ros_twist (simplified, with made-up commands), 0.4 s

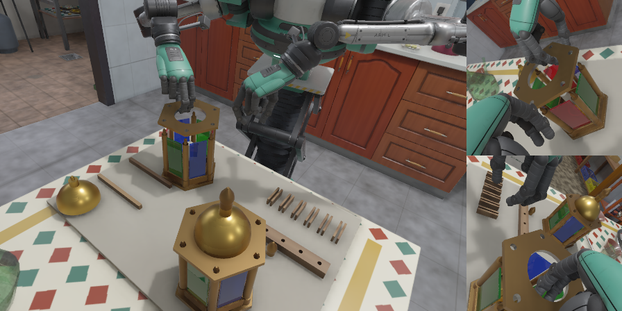R 482 -154 192, 0 -1 -100, 62 78 -1, 26, tips 14 24 124, 24 64 126, 7 66 125, -10 42 56, -22 42 51. L 459 27 202, 0 -2 -100, -56 83 -1, 30, tips 15 -24 124, 24 -69 125, 6 -70 125, -10 -40 66, -21 -39 59. Base. Camera 1015 194 515, -75 -28 -60, -41 91 10

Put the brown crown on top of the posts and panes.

right_twist: {linear: {x: -0.001, y: -0.002, z: -0.032}, angular: {x: -0.01, y: 0.00, z: 0.02}}
right_gripper: {position: 0.011}
right_thumb: {thumb_x: 0.000, thumb_y: 0.000, thumb_z: 0.000}
right_index: {index_x: 0.000, index_y: 0.000, index_z: 0.000}
right_middle: {middle_x: 0.000, middle_y: 0.000, middle_z: 0.000}
right_ring: {ring_x: 0.000, ring_y: 0.000, ring_z: 0.000}
right_little: {little_x: 0.000, little_y: 0.000, little_z: 0.000}
left_twist: {linear: {x: 0.000, y: 0.000, z: 0.000}, angular: {x: 0.00, y: 0.00, z: 0.00}}
left_gripper: {position: 0.030}
left_thumb: {thumb_x: 0.000, thumb_y: 0.000, thumb_z: 0.000}
left_index: {index_x: 0.000, index_y: 0.000, index_z: 0.000}
left_middle: {middle_x: 0.000, middle_y: 0.000, middle_z: 0.000}
left_ring: {ring_x: 0.000, ring_y: 0.000, ring_z: 0.000}
left_little: {little_x: 0.000, little_y: 0.000, little_z: 0.000}
cmd_vel: {linear: {x: 0.000, y: 0.000}, angular: {z: 0.000}}
